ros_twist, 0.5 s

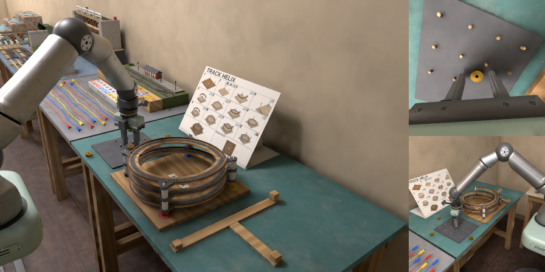R 546 273 33, 0 0 -100, 42 -91 0, 46. Base. Camera 37 -886 691, 53 72 -45, 81 -59 3

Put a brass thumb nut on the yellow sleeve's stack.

twist: {linear: {x: 0.000, y: 0.000, z: -0.011}, angular: {x: 0.00, y: 0.00, z: 0.00}}
gripper: {position: 0.006}
cmd_vel: {linear: {x: 0.000, y: 0.000}, angular: {z: 0.000}}
